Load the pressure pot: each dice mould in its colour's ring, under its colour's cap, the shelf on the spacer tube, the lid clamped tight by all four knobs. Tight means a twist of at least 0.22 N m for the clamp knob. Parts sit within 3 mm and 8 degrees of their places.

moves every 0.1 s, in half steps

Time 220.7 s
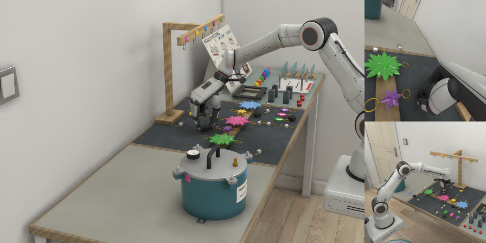C521 R521688715500600500408500462013t522541677i522588678m509562598r486557587l470557578e615585663

R502494500m500500496r500501496l500501497
R502472498
R501446496500498500500m500500496r500501496l500501497
R500434482500494500500m500500496r499501496l500501497
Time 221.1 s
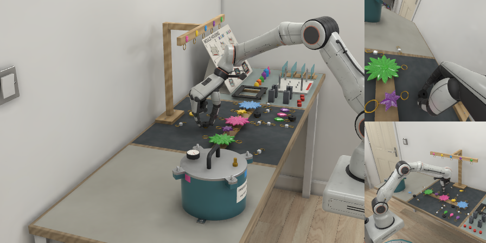C521 R521683715500600500408499461013t521541677i522588678m509562593r486558583l470558575e616584662

R496436460500488500500
R492440429500478498500m500501497r499502498l500501498
R489440400500468498500
R488446385498464498500
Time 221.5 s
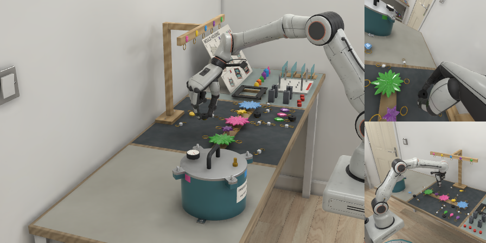C521 R519669701500600500415500447013t521541677i522588678m509563589r485560580l469559572e618578654

R489452380498462500500
R489456380498462500500
R490456378498462500500
R490458378498462498500
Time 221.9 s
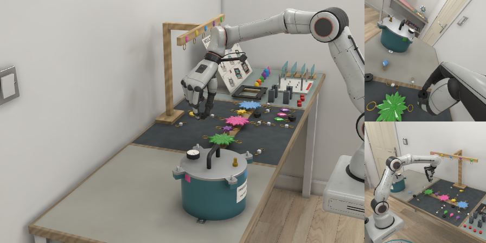C521 R517659675499600501433500426013t521541677i522588678m509563589r485560580l469559572e619574645

R492460378496462497500
R492460378496462499500
R492460378498462500500
R490460374498462500500
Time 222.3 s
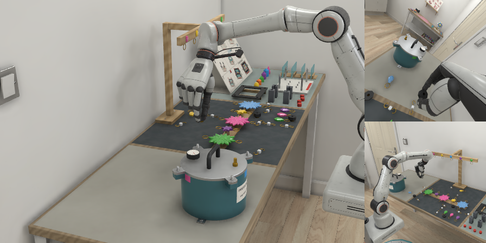C521 R515652652500600501453500412013t521541677i522588678m509563589r485560580l469559572e617572637

R492460376498464498500
R492464378496462497500
R491466380496462499500
R491472380496464499500
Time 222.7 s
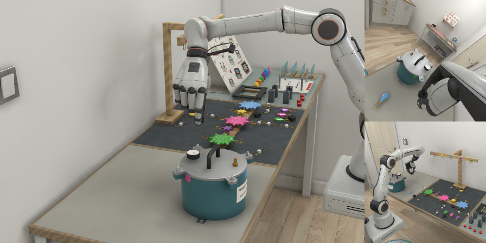C521 R513643622500600501484501401013t521541677i522588678m509563589r485560580l469559572e613573629

R494480389498468500500
R495498411498474500500
R496514438498482500500
R500532471498492500500
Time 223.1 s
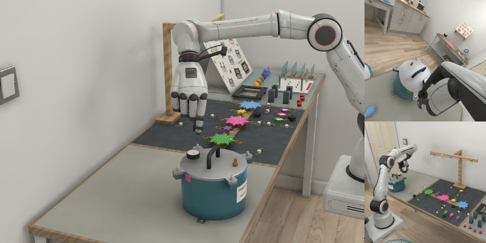C521 R511642602500600501504501400013t521541677i522588678m509563589r485560580l469559572e607576623

R502540492
R502530502
R502512502
R504502501
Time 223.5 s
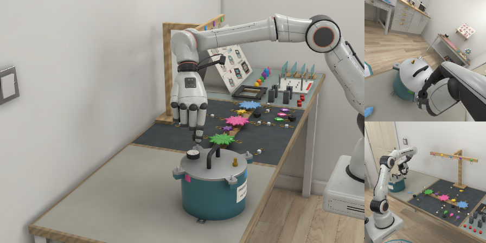C521 R511649601501600500504500400013t521541677i522588678m509563589r485560580l469559572e607576623

hold
hold
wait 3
R504496503
R503496505
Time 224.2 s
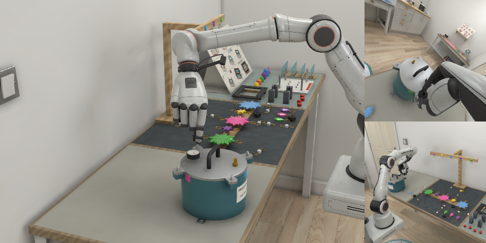C521 R511649601500600500504500400013t521541677i522588678m509563589r485560580l469559572e607576623

hold
hold
hold
R504502501500498500500
R504506501
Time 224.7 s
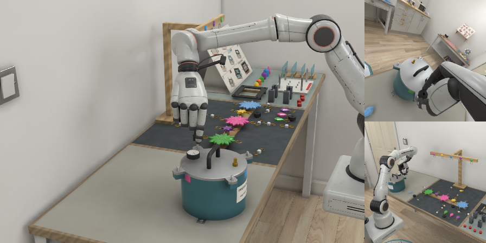C521 R511649602500600500505500400013t521541677i522588678m509563589r485560580l469559572e607576623

R502508500
R504506501
R504506501
R502508500
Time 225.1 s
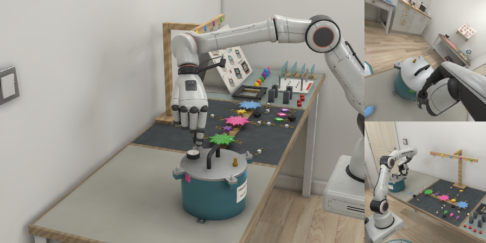C521 R512651602500600500505500400013t521541677i522588678m509563589r485560580l469559572e606576623

R502508500
R504506501498506502500
R504502501498538502500
R502500500500574500500
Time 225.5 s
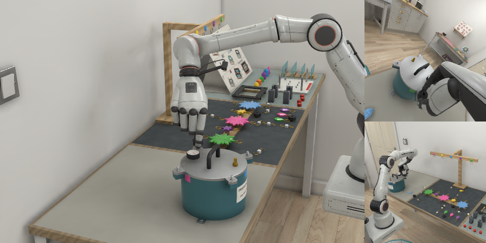C521 R511653601500600499494499400013t521541677i522588678m509563589r485560580l469559572e610574623

R502500500500588500500
R502500500499584504500
R502498500501580504500
R502498500501572504500
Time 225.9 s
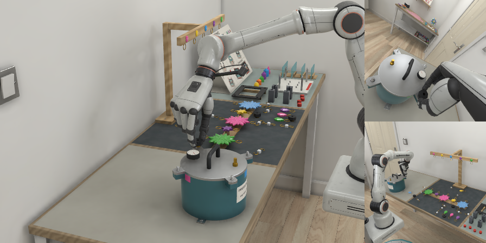C521 R511653601501600499436500423013t520541677i522588678m509563589r485560580l469559572e628565621

R502498500501564504500t503519495m500501500r500501499
R502498500501558504500
R502498500502544502500
R502498500502526502500
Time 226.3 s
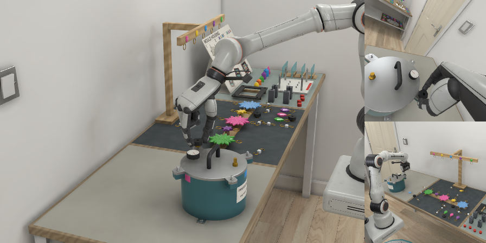C521 R511653602500600499410500456014t521541677i522588678m509564589r486561579l469559572e638562618

R502498500502512502500
hold
hold
R509498504500500500500t502516496i502485496
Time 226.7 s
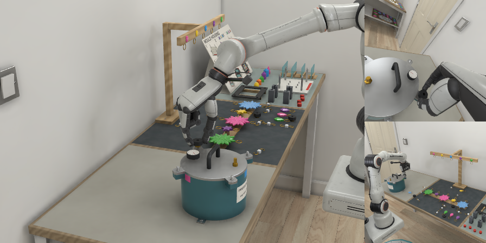C521 R511653602499600500408499461014t521541677i522588678m509564589r486561579l469559572e640562618

R516496511t501506499i501494499
R515498538t500498500i500499500
R507500556500500498500t499495500i500498499
R477502532t499493501i500495498
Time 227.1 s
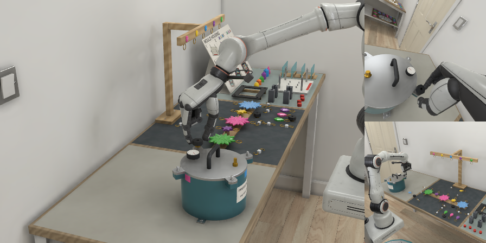C521 R512652606499600500408499461015t522544676i521596680m509564589r486561579l469559572e641562619

R447500489t500495501i501498499
R467500459t500496500i500505500m500500503r500498503l500499502
R510498449t500498500m500498510r500497509l501497507
R526494440m500499507r500499507l501498505
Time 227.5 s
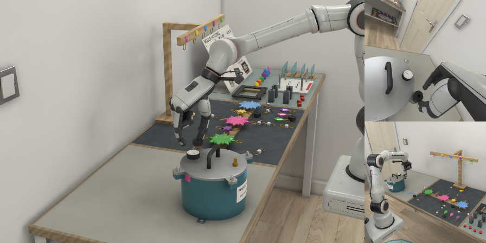C521 R506653604501600500408501461023t517535677i522594678m509564590r486559581l469559573e635563618

R529496438t508504500m500496507r500499504l501498508
R545496470t509510499m500498506r500500503
R562498514t505508499l501499506
R534498544t500502500r500500503l501500503
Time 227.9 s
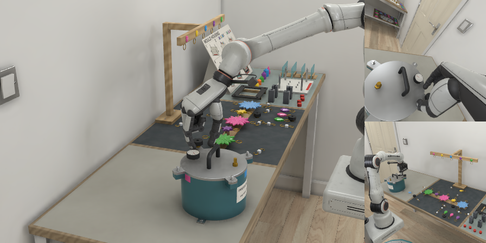C521 R516653597500600500408500461019t523538676i522596678m509560601r486558589l469556582e644561617

R495498554t498499500m500501503r500500503
R477500563r500500503l500500501
R478502567500502498500m500501502r500500503
R461502533i499490498m500501502r500499502
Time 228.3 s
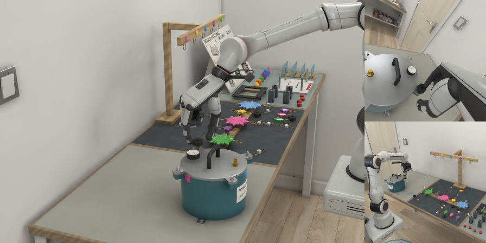C521 R514653606500600500408500461023t521537676i521603679m509560604r486558592l470556584e641562619

R444500487i500493498
R467500459i500498499
R509498447i500501500
R526494440
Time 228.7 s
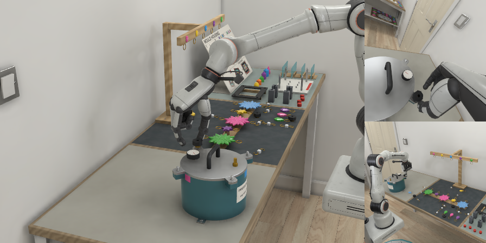C521 R507653603501600500408501461024t516533677i522595677m509561605r486557593l469556584e635563618

R527496438t507505500
R543498470t508510500
R563498512t504508499
R538496544t500501500
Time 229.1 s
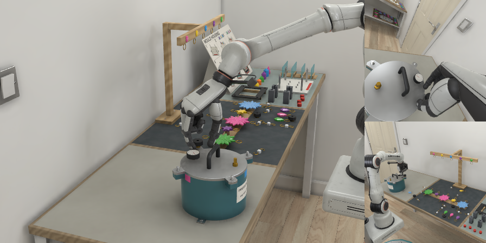C521 R516653596500600500408500462019t523538677i522596678m509561606r486557593l469556584e644561617

R495498556
R477502563t498498500
R477502567i499494500
R461502531i499489499
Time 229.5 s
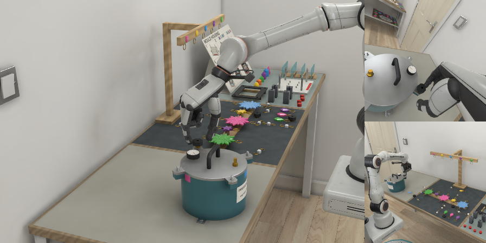C521 R514653606500600499408500461024t522537677i521603679m509561606r486557593l469556584e641562619

R444500487i500492499
R470500457i500499500
R509498447
R524494440i500502500
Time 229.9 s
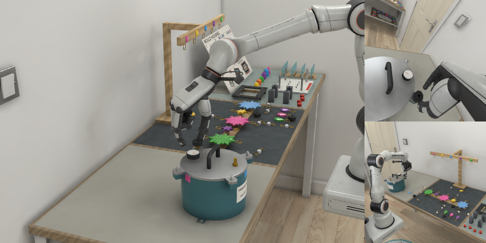C521 R506653604501600500408501461022t517535677i521595678m509561605r486557593l469556584e635563618

R521498437t507505500
R509498457t509510499
R503498484t505509499
Rt501502500
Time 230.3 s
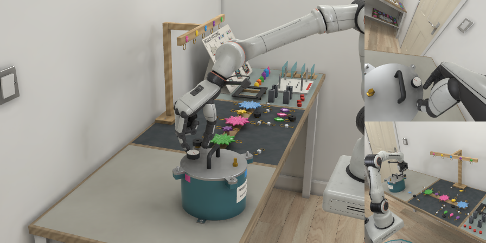C521 R510653593500600500408500462020t523538676i522596678m509561606r486557593l469556584e638562617

Rt498499500
R507498504
R538498516
R561498531
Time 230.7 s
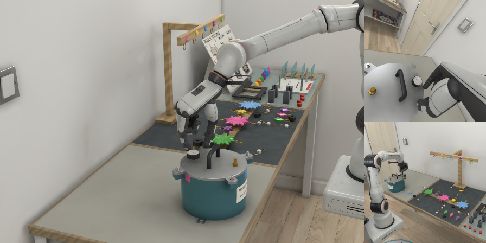C521 R511653594500600500408500461020t522537676i521596678m509561606r486557593l469556584e641562617

R536496544
R494498552
R478502561
R476502569i499494499
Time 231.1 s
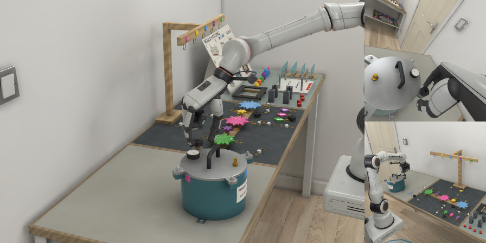C521 R515653602500600499408499461025t521537676i522604679m509561606r486557593l469556584e643561618

R461502533i500489499
R441500488i500492499
R468500455i500499500
R509498445i500501500
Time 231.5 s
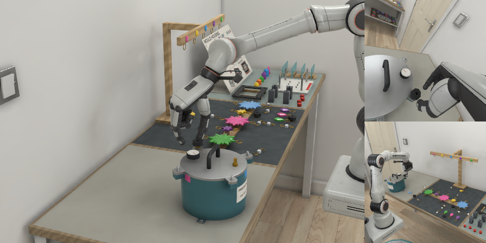C521 R506654606501600499408501461020t521537676i521594678m509561606r486557593l469556584e634563619

R526494440
R527496438t507505500
R543498470t508510499
R561498512t504508499
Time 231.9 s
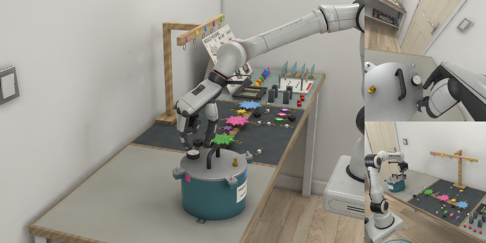C521 R512653595501600500408501462021t522536677i522596678m509561606r486557593l469556584e641562617

R536498544t500501500
R497498555
R478502561t498498500i499500500
R477502567t499499500i499494499
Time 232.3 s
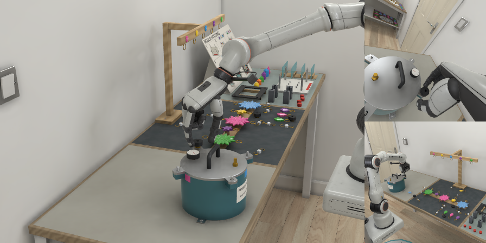C521 R514653604500600499408499461024t522538676i522605679m509561606r486557593l469556584e643561618

R461502533i499489498
R442498486i500493499
R468500457i500499500
R509498447
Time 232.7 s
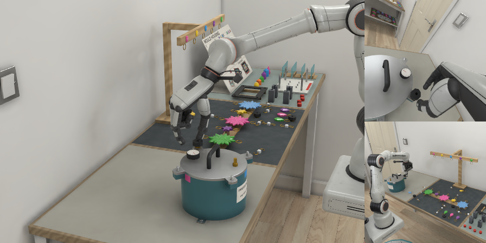C521 R506654605501600499408501461020t520537676i521595678m509561605r486557593l469556584e634563619

R527496438i500501500
R527498438t507504500
R545498470t508510499
R563498512t504507499
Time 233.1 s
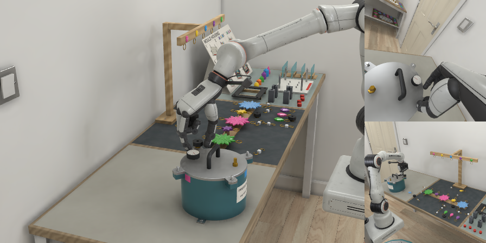C521 R511654595500600500408500461023t521535677i522596678m509561606r486557593l469556584e640562617

R536496544t500501500
R495498554
R478502561t498499500
R476502569
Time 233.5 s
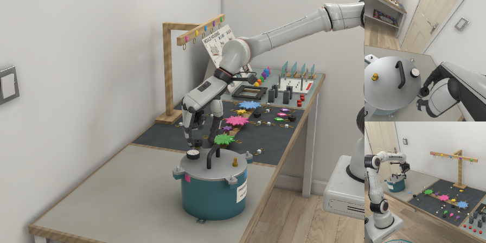C521 R514653604500600499408499461025t522537677i521605679m509561606r486557593l469556584e643561618

R461502533i500489499
R441498488i500492499
R468500457i500498500
R508500451i500501500
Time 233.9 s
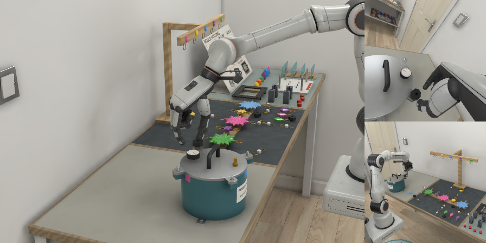C521 R506654606501600499408501461019t521537676i521594678m509561606r486557593l469556584e634563619

R521496467
R511498484t507504500
Rt508506500
Rt508508500
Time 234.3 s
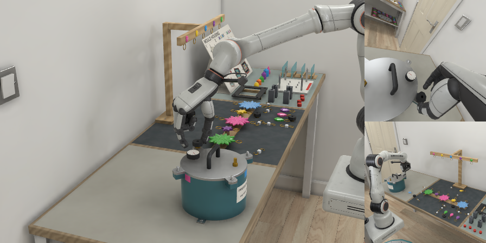C521 R508654601500600500408500461027t517531677i522596678m509561606r486557593l469556584e636563618

R501498496t508510499
Rt508511499
Rt507513498
R500498492t506514498
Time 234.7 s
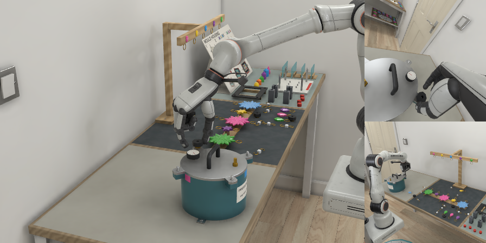C521 R508653601501600500408501461027t522530678i522596678m509561606r486557593l469556584e636563618

R504498470t505515498
R514498452t505517497
R542498474t503517497
R562498514t499506499
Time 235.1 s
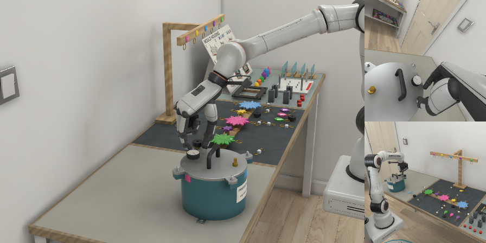C521 R511654594501600500408500461014t527544676i522596678m509561606r486557593l469556584e640562617

R536498544t496494501
R493498554t495491502
R478502561t496492501
R476502569i498495499
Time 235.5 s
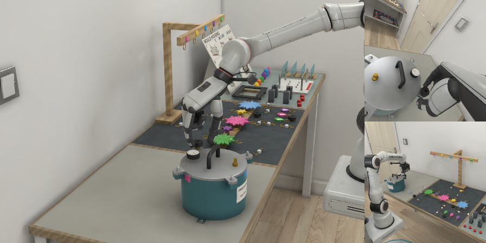C521 R515653602500600499408499461021t523540676i522603679m509561606r486557593l469556584e642561618

R461502533t499498500i499490499
R441498488i500492499
R468500457i500498500
R509498447i500501500
